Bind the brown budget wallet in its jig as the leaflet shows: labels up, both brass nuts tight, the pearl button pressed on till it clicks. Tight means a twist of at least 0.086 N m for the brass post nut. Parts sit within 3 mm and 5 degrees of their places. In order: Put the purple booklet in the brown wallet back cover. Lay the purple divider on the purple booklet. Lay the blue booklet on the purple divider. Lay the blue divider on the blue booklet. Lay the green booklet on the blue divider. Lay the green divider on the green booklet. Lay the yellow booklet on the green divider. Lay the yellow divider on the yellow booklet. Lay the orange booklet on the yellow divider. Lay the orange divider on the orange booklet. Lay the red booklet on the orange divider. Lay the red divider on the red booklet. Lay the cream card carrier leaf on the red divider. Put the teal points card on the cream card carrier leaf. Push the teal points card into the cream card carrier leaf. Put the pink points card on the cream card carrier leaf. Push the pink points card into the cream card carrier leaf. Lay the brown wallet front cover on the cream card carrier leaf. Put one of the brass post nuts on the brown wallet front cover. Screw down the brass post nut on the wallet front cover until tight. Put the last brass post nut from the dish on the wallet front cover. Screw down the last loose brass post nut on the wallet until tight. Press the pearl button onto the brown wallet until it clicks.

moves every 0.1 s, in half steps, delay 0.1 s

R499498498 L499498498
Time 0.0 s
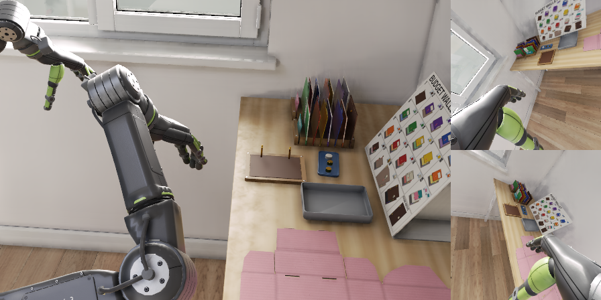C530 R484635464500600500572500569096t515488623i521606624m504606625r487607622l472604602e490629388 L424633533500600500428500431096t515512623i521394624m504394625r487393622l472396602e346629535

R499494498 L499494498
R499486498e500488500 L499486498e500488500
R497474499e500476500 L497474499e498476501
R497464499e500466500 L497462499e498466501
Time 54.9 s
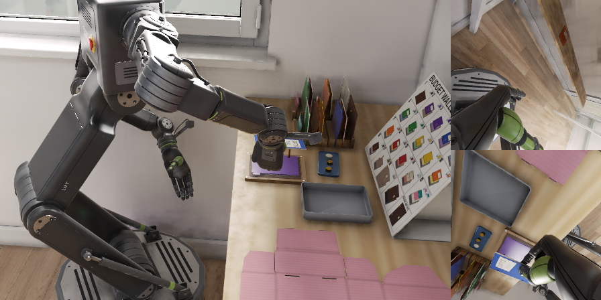C530 R545677556520524595489597478000t516540624i516553626m507545563r490543556l478541551e482600486 L478748621503507400445417492096t515512623i521394624m504394625r487393622l472396602e397684663

R495546487
R499528496
R501512502
hold
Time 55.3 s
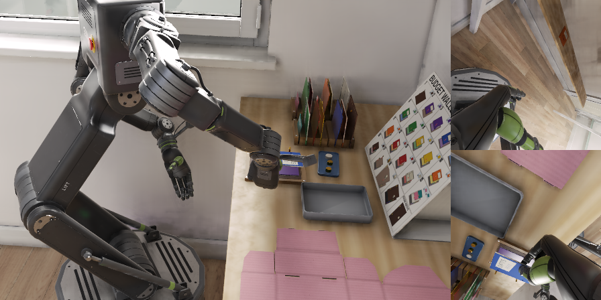C530 R544686553522523595488597479000t516540624i516553626m507545563r490543556l478541551e484602486 L478748621503507400445417492096t515512623i521394624m504394625r487393622l472396602e397684663

hold
hold
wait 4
R502498506
R503498507
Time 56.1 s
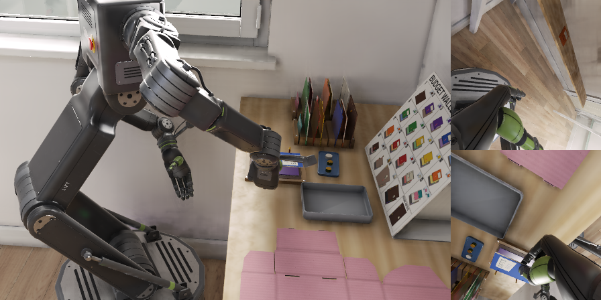C530 R544686553522523595488597479000t516540624i516553626m507545563r490543556l478541551e485602486 L478748621503507400445417492096t515512623i521394624m504394625r487393622l472396602e397684663

hold
hold
hold
R500498511
R500498522499500498500
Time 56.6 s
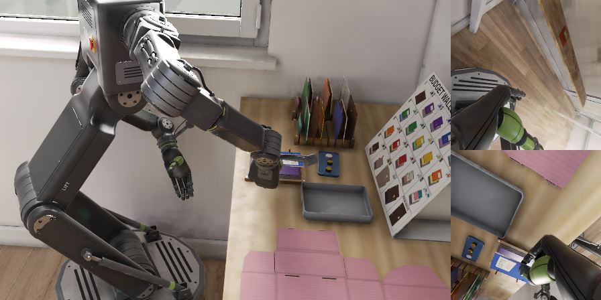C530 R545686554522523595488597479000t516540624i516553626m507545563r490543556l478541551e485603486 L478748621503507400445417492096t515512623i521394624m504394625r487393622l472396602e397684663

R501498534
R502498542499502498500
R503496544497502499500
R502496542
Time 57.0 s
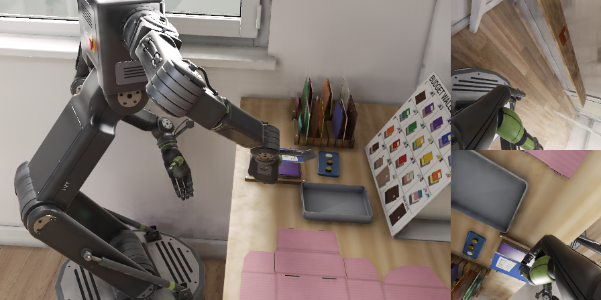C530 R545686561522523595489597479000t516540624i516553626m507545563r490543556l478541551e489603487 L478748621503507400445417492096t515512623i521394624m504394625r487393622l472396602e397684663

R500498537
R500498528500502500500
R500502515
R500504506
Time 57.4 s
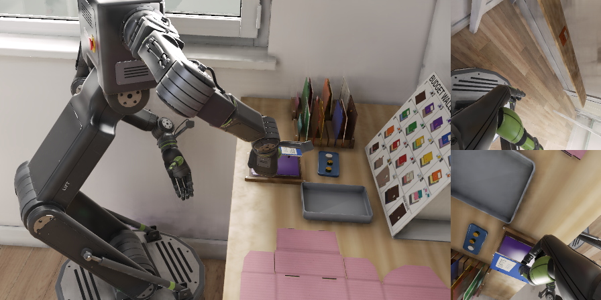C530 R545686567523524594489597478000t516540624i516553626m507545563r490543556l478541551e492604488 L478748621503507400445417492096t515512623i521394624m504394625r487393622l472396602e397684663

R501506502
R501506502
R501506502
R501506502
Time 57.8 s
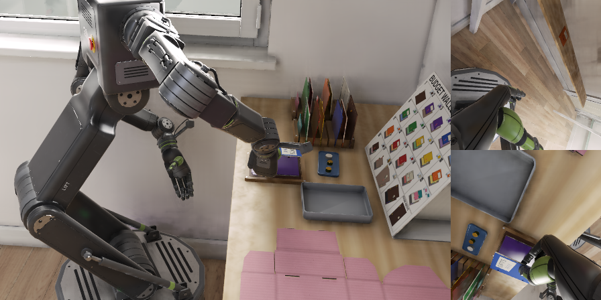C530 R545687568523524594489597478000t516540624i516553626m507545563r490543556l478541551e493604488 L478748621503507400445417492096t515512623i521394624m504394625r487393622l472396602e397684663

R501508502
R500508504
R500506504
R500504504
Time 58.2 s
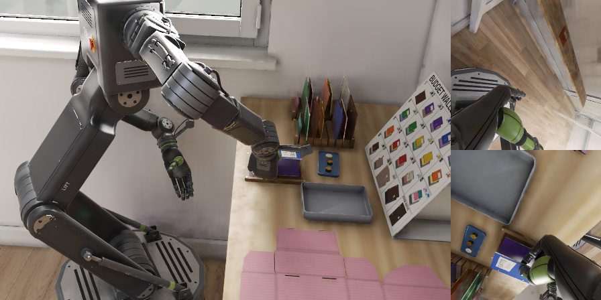C530 R545690568523524594489597478000t516540624i516553626m507545563r490543556l478541551e494605489 L478748621503507400445417492096t515512623i521394624m504394625r487393622l472396602e397684663

R500504504
hold
hold
R501498502
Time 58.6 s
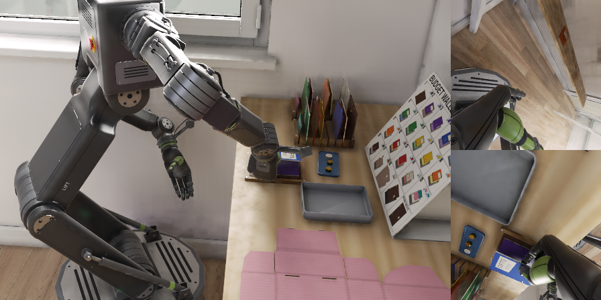C530 R545690568523524594489597478000t516540624i516553626m507545563r490543556l478541551e495606489 L478748621503507400445417492096t515512623i521394624m504394625r487393622l472396602e397684663

hold
hold
R501504502497500499500
R501512502
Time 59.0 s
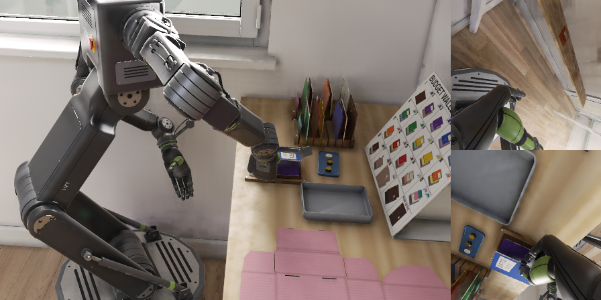C530 R545691568523524594489597478000t516540624i516553626m507545563r490543556l478541551e495606489 L478748621503507400445417492096t515512623i521394624m504394625r487393622l472396602e397684663

R501518502
R501522502
R500520504
R500516504498500501500
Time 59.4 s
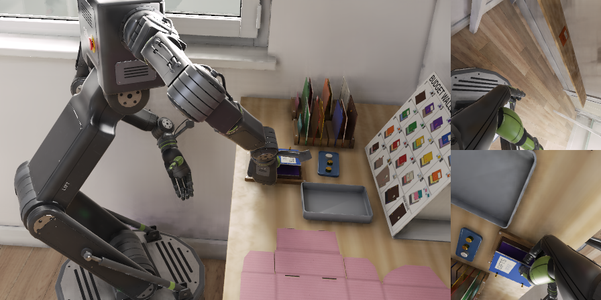C530 R545694568523525594490597477000t516540624i516553626m507545563r490543556l478541551e497607490 L478748621503507400445417492096t515512623i521394624m504394625r487393622l472396602e397684663

hold
R501502504
hold
hold
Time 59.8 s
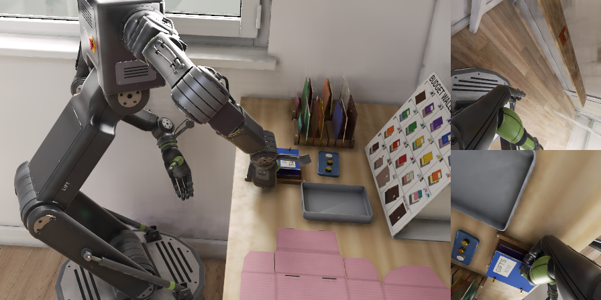C530 R545697568523525594489597477000t516540624i516553626m507545563r490543556l478541551e498608490 L478748621503507400445417492096t515512623i521394624m504394625r487393622l472396602e397684663

R499498503494500500500t502508497i502490496
R499496503487500501500t501503499i501496499
R498496501479500502500t500499500i500501500
R501496497470500501500t500497500i499503500
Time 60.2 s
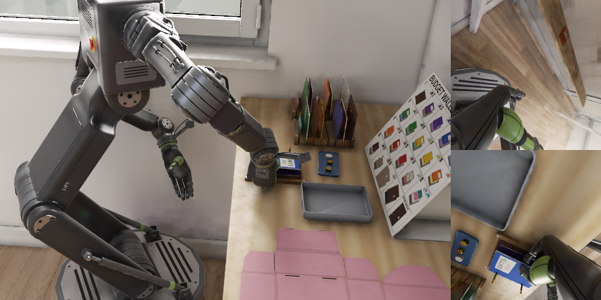C530 R545697568523531592489595471000t516539624i517554626m507545563r490543556l478541551e498607490 L478748621503507400445417492096t515512623i521394624m504394625r487393622l472396602e397684663

R501494491464500502500t500498500
R501490487460500503500
R502482484461500500500t500501500i500501500
R503472486464496497500t500502500
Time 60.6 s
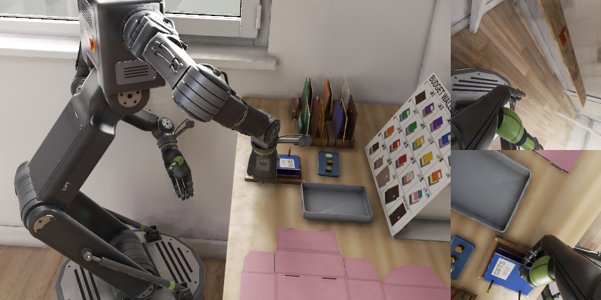C530 R545696565522555581488584446000t516537624i516556626m507545563r490543556l478541551e499607491 L478748621503507400445417492096t515512623i521394624m504394625r487393622l472396602e397684663

R506456493470488495500t500501500i500502500m500500502r500499502l500499501
R509442505475482493500t500499500m500498504r500497503
R514434518480474489500m500499507r500499503l501498505
R520430529484470487500t499498501m500500504r500499506l501499504
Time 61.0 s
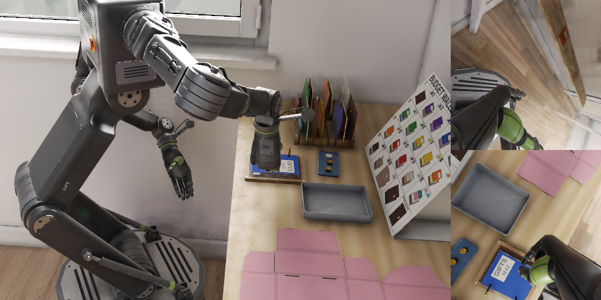C530 R546686564518570569498571429000t516538624i516557626m507544566r490541558l478540552e500607491 L478748621503507400445417492096t515512623i521394624m504394625r487393622l472396602e397684663

R526434539484468487500m500500502
R532442547484466487500m500500502r500500504l500500502
R538450556486466486500r500500502l500500502
R541456559486468486500m500500502r500500502
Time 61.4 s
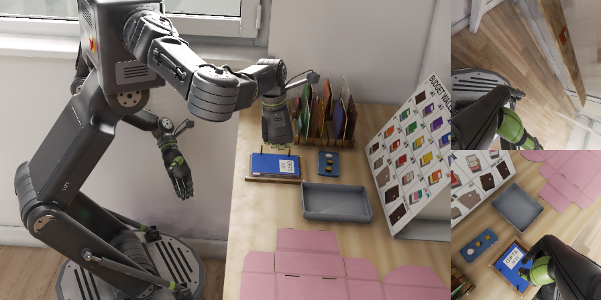C530 R551675570509576564520562424000t515536625i516558626m507544569r490541563l478539556e506610494 L478748621503507400445417492096t515512623i521394624m504394625r487393622l472396602e397684663

R544462562486468486500m500500502l500500502e567512549
R545468564486468486500m500500502e565508554
R544474566486468486500m499500502r500500501
R542482567484468487500m499500502l501500501
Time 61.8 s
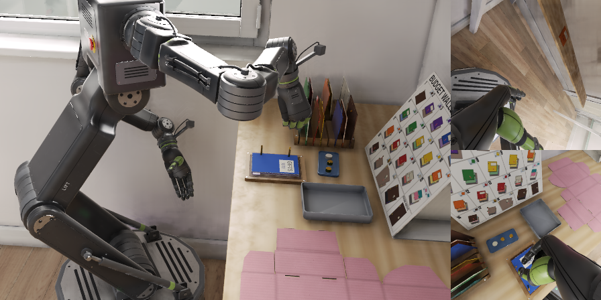C530 R562666585501583556547549427000t515536625i516558626m507543572r490541565l478539559e524614508 L478748621503507400446416492096t515512623i521394624m504394625r487393622l472396602e397684663

R547484568485468484500
R547486568485468484500m500500501
R545490568486468486500
R545494568486468486500
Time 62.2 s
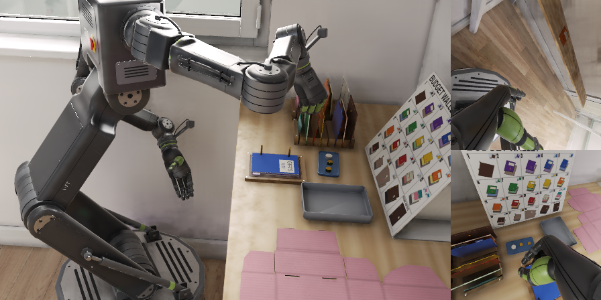C530 R572663598497589546569535436000t515536625i516558626m506543574r490541566l479539559e535615522 L478748622503507400446416492096t515512623i521394624m504394625r487393622l472396602e397684663

R545498568486468486500
R545500568485468484500
R545502568485468484500
R543508569485468484500
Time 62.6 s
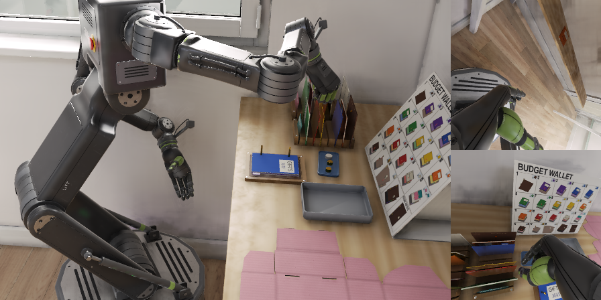C530 R581664611496593536583523450000t515536625i516558626m506543574r490541566l479539559e540616533 L478748622503507400446416492096t515512623i521394624m504394625r487393622l472396602e397684663

R542512567486468486500
R541516565486468486500
R540518562488470486500
R535520555490472485500
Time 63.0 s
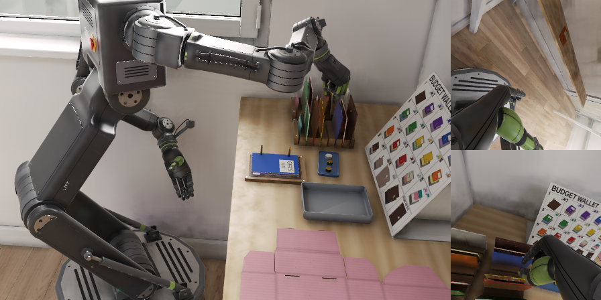C530 R592667627498597523596508473000t515536625i516558626m506543574r490541566l479539559e545617551 L478748622503507400446416492096t515512623i521394624m504394625r487393622l472396602e397684663

R525518542491478489500
R515514526495486493500
R506506510499494496500
hold
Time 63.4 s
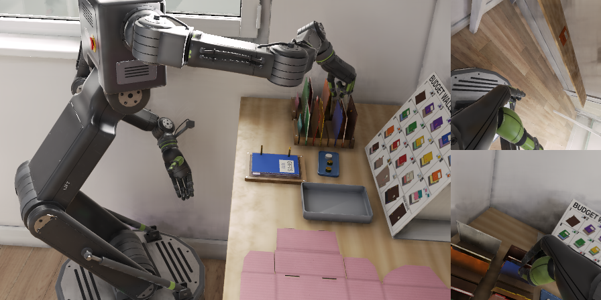C530 R597671634501599517599501486000t515536625i516558626m506543574r490541566l479539559e546618557 L478748622503507400446416492096t515512623i521394624m504394625r487393622l472396602e397684663

R497498499
hold
hold
hold
hold
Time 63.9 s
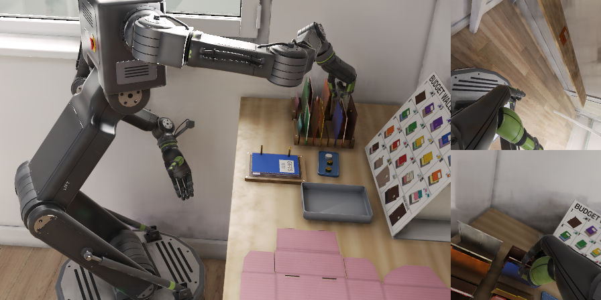C530 R598671634502599517599500487000t515536625i516558626m506543574r490541566l479539559e546618557 L478748622503507400446416492096t515512623i521394624m504394625r487393622l472396602e397684663

R497496499
R495496498
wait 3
R499508496
R499518492
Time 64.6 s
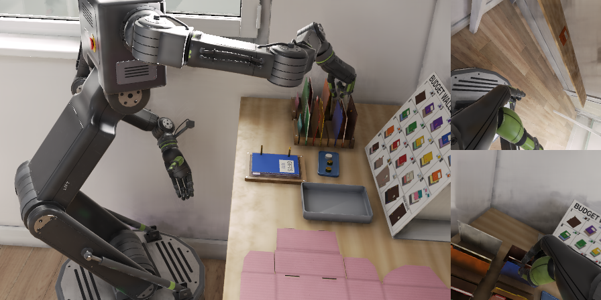C530 R597671634502598517599500487000t515536625i516558626m506543574r490541566l479539559e546618557 L478748622503507400446416492096t515512623i521394624m504394625r487393622l472396602e397684663

R499522487
R500520483
R497512477
R497506475
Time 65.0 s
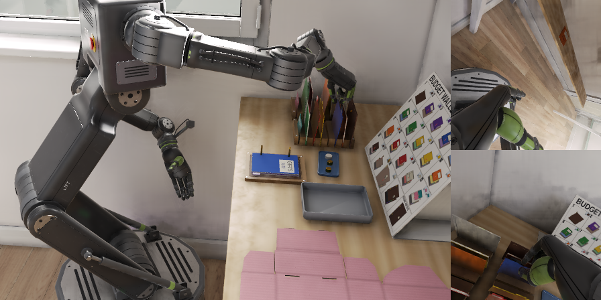C530 R597676631502599517599500487000t515536625i516558626m506543574r490541566l479539559e545620555 L478748622503507400446416492096t515512623i521394624m504394625r487393622l472396602e397684663

R497504475
R496506480
R492508486
R489510494
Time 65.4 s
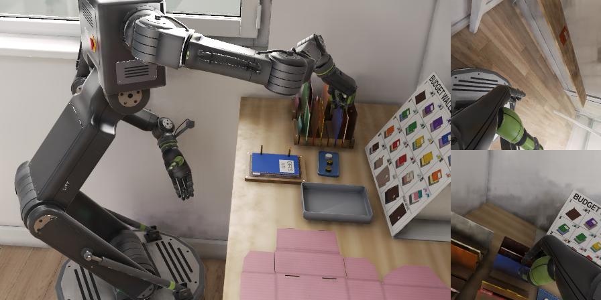C530 R597678626502598517599500487000t515536625i516558626m506543574r490541566l479539559e544620550 L478748622503507400446416492096t515512623i521394624m504394625r487393622l472396602e397684663

R491508499
R492504501
hold
hold
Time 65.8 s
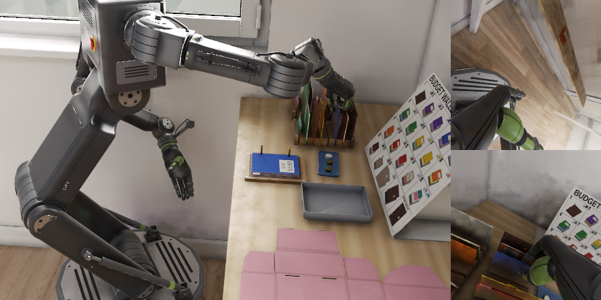C530 R596680626502598517599500487000t515536625i516558626m506543574r490541566l479539559e544621549 L478748622503507400446416492096t515512623i521394624m504394625r487393622l472396602e397684663

hold
Rt500506500i500494500
hold
Rt500506499i501493499
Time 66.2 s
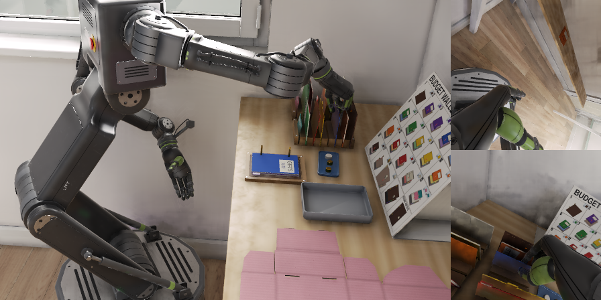C530 R595680626502598517599500487000t515539625i516556627m506543574r490541566l479539559e544621549 L478748622503507400446416492096t515512623i521394624m504394625r487393622l472396602e397684663

Rt500506498i501493498m500500499r500500499
R498496501t501510496i502489496m500500497r500500497l500500498
R498490501t501513495i502487495
R498480501m500500497r500500497l501500497
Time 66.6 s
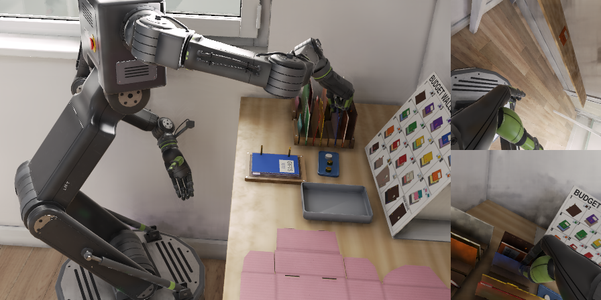C530 R595680626502599517599500487000t515541625i516553626m506543572r490541564l479539558e544621549 L478748622503507400446416492096t515512623i521394624m504394625r487393622l472396602e397684663

R497466499m500500497r500500497
R497450499m500500497l501501498
R496432501m500500497r500500497l500500498
R496420500
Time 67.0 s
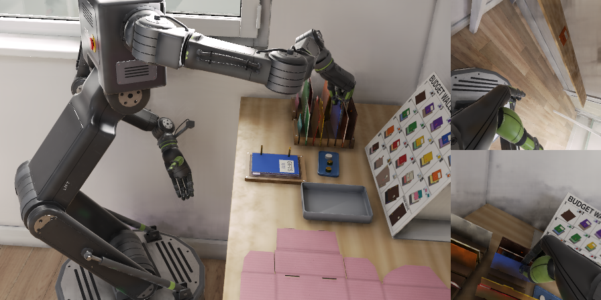C530 R595672625502598517599500487000t515541624i516553626m506544569r490541561l479540556e544618548 L478748622503507400446416492096t515512623i521394624m504394625r487393622l472396602e397684663

R491414493500504504500t502512496m500500497r500501497l500500498
R487416484499508509500
R481432473501516513500m500500497r500501497l500501498
R475448465500522517500
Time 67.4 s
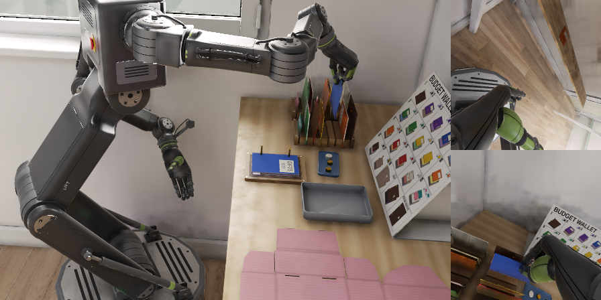C530 R594654623499598517598504482000t515541624i516553626m506544566r490541558l479540553e545611547 L478748622503507400446416492096t515512623i521394624m504394625r487393622l472396602e397684663

R471464460502526521500m500501498r500501498l500501498
R469476456503528523500
R470486452503528525500
R469490454505528524500
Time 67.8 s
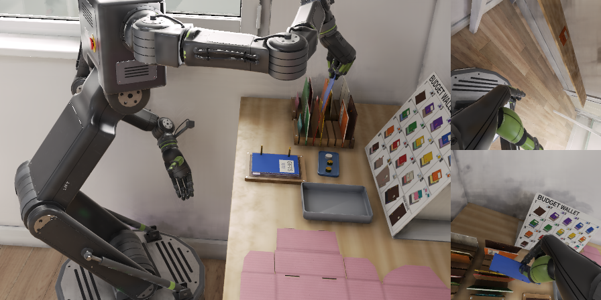C530 R586647613486597522590522461000t515541624i516553626m506545563r490542556l478541551e543607541 L478748622503507400446416492096t515512623i521394624m504394625r487393622l472396602e397684663

R468494453507528523500e488492466
R467498451507528523500
R467498451509528522500
R465502451511528522500
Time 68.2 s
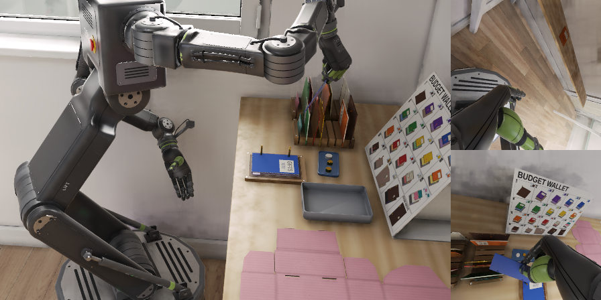C530 R580647604477592530577536447000t515541624i516553626m506545563r490542556l478541551e541606535 L478748622503507400446416492096t515512623i521394624m504394625r487393622l472396602e397685663

R467504451511530522500
R467506451513528521500
R465508451515528520500
R465510451515528520500
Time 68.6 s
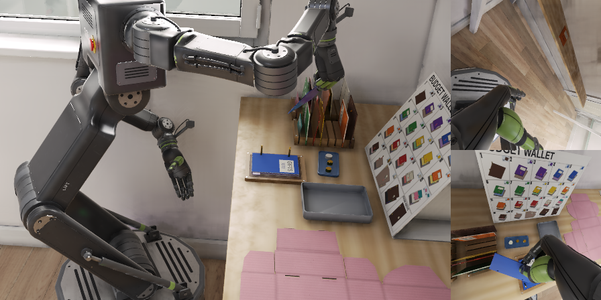C530 R573648593472585545557552437000t515541624i516553626m506545563r490542556l478541551e536608525 L478748622503507400446416492096t515512623i521394624m504394625r487393622l472396602e397684663

R465512451516528517500
R466514453517528517500
R466516453517528517500
R466518453517528515500
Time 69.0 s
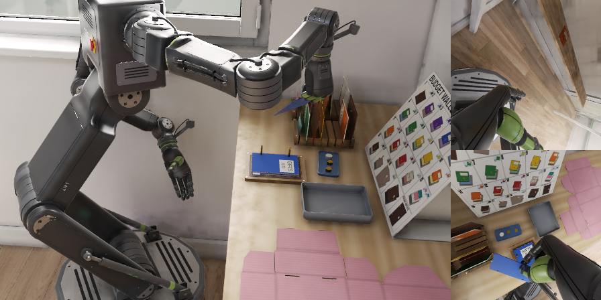C530 R566651583473574561535567434000t515541624i516553626m506545563r490542556l478541551e527610512 L478748621503507400446416492096t515512623i521394624m504394625r487393622l472396602e397684663

R466522453519528514500
R467522455520528513500
R468524457520528511500
R468528457522528511500
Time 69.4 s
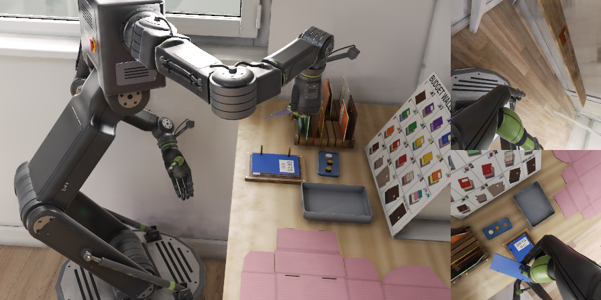C530 R559655574481562576514578440000t515541624i516553626m506545563r490542556l478541551e514610499 L478748621503507400446416492096t515512623i521394624m504394625r487393622l472396602e397684663

R468532459523530508500
R468532459523530508500
R469536461522528506500
R472540464521528504500
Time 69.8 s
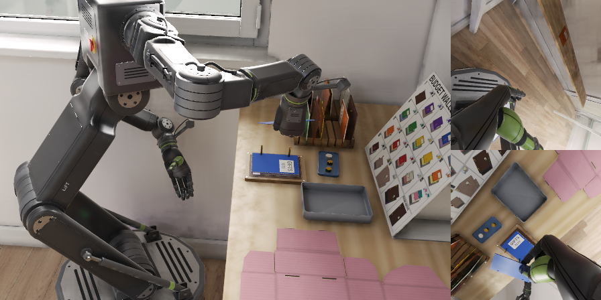C530 R552663564498545589495589455000t515541624i516553626m506545563r490542556l478541551e494605489 L478748621503507400445417492096t515512623i521394624m504394625r487393622l472396602e397684663

R474544467521528504500
R475550471523526504500
R476562473520524503500
R481568475516520502500
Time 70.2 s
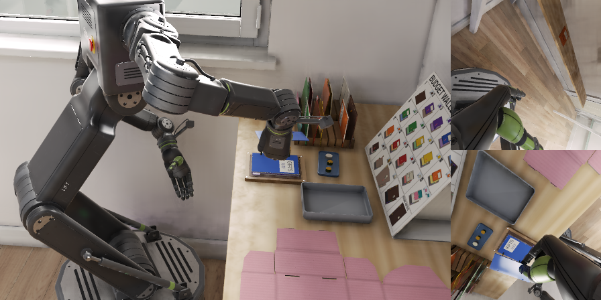C530 R547672558513532594486594470000t515541624i516553626m506545563r490542556l478541551e485602486 L478748621503507400445417492096t515512623i521394624m504394625r487393622l472396602e397684663

R486562482509514501500
R492552490504508500500
R497534497
R500516500
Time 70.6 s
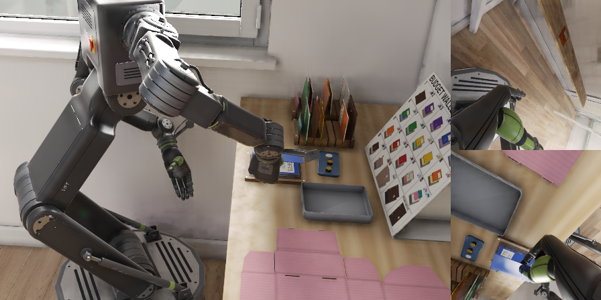C530 R545685554522525594483596478000t515541624i516553626m506545563r490542556l478541551e484602486 L478748621503507400445417492096t515512623i521394624m504394625r487393622l472396602e397684663

R499506503500500500500
hold
hold
hold
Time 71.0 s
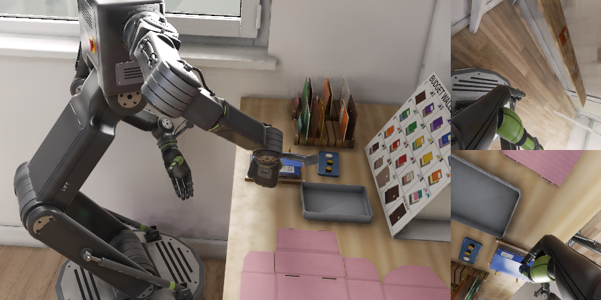C530 R545686554522525594483596478000t515541624i516553626m506545563r490542556l478541551e485603486 L478748621503507400445417492096t515512623i521394624m504394625r487393622l472396602e397684663

hold
hold
R501498502t503512496r499501499l500501500
R503498503
R504498505
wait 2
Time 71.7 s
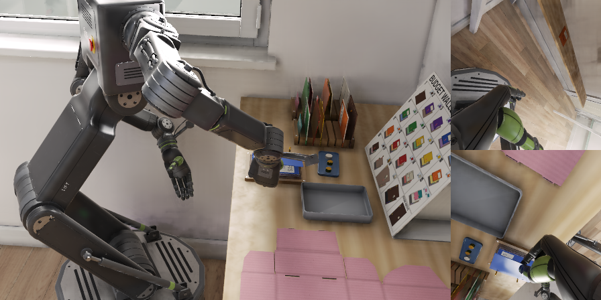C530 R545686554522525594483596478000t515541624i516553626m506545563r489543556l478542551e486603486 L478748621503507400445417492096t515512623i521394624m504394625r487393622l472396602e397684663

R500500504
R500498511
R502498521499500498500
R502498532
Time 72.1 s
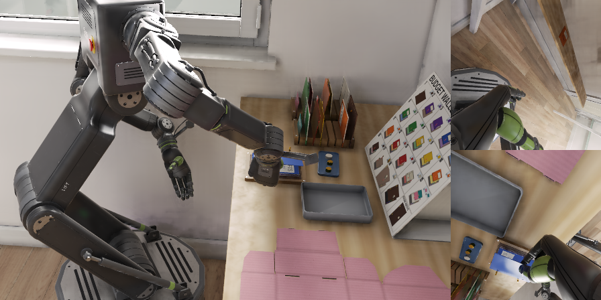C530 R545686556522525594483596478000t515541624i516553626m506545563r489543556l478542551e486603486 L478748621503507400445417492096t515512623i521394624m504394625r487393622l472396602e397684663

R502498538497500499500
R502498542
R501498540499500498500
R501498534499500498500
